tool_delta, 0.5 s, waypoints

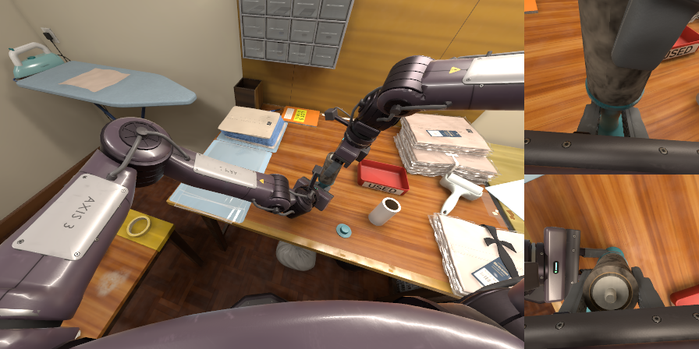R 214 418 374, -17 98 11, 56 0 83, 49. L 213 523 375, 60 50 62, 72 0 -70, 24. Camera 1371, 0 77 63, 100 0 0

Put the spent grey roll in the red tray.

R525504365500500500499 L501500500500500500499
